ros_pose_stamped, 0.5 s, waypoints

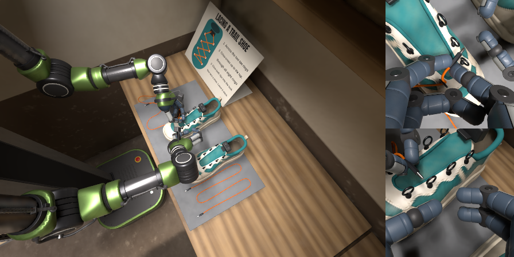R 495 -97 102, 68 52 -52, 72 -58 38, 14, tips 0 -16 129, 12 15 131, -12 15 130. L 477 -27 109, 26 -48 -84, -74 -66 14, 0, tips 0 8 145, 12 -6 145, -12 21 97. Base. Camera 356 -367 800, 19 36 -91, 88 -47 0
right_pose: {position: {x: 0.4952, y: -0.0974, z: 0.1018}, orientation: {x: -0.742, y: -0.456, z: -0.490, w: 0.047}}
right_gripper: {position: 0.0144}
right_thumb: {thumb_x: 0.0000, thumb_y: -0.0165, thumb_z: 0.1294}
right_index: {index_x: 0.0115, index_y: 0.0151, index_z: 0.1305}
right_middle: {middle_x: -0.0115, middle_y: 0.0150, middle_z: 0.1303}
left_pose: {position: {x: 0.4772, y: -0.0269, z: 0.1090}, orientation: {x: 0.882, y: -0.375, z: 0.223, w: 0.177}}
left_gripper: {position: 0.0000}
left_thumb: {thumb_x: 0.0000, thumb_y: 0.0077, thumb_z: 0.1455}
left_index: {index_x: 0.0115, index_y: -0.0062, index_z: 0.1449}
left_middle: {middle_x: -0.0115, middle_y: 0.0213, middle_z: 0.0974}
base: {forward: 0.0000, left: 0.0000, turn_left: 0.000}

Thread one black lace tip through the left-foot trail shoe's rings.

right_pose: {position: {x: 0.4965, y: -0.0892, z: 0.0909}, orientation: {x: -0.717, y: -0.459, z: -0.468, w: 0.237}}
right_gripper: {position: 0.0145}
right_thumb: {thumb_x: 0.0000, thumb_y: -0.0165, thumb_z: 0.1293}
right_index: {index_x: 0.0115, index_y: 0.0154, index_z: 0.1305}
right_middle: {middle_x: -0.0115, middle_y: 0.0148, middle_z: 0.1303}
left_pose: {position: {x: 0.4872, y: -0.0186, z: 0.1042}, orientation: {x: 0.869, y: -0.416, z: 0.260, w: 0.064}}
left_thumb: {thumb_x: 0.0000, thumb_y: 0.0034, thumb_z: 0.1442}
left_index: {index_x: 0.0115, index_y: -0.0007, index_z: 0.1430}
left_middle: {middle_x: -0.0115, middle_y: 0.0213, middle_z: 0.0973}
base: {forward: -0.0001, left: 0.0000, turn_left: 0.000}
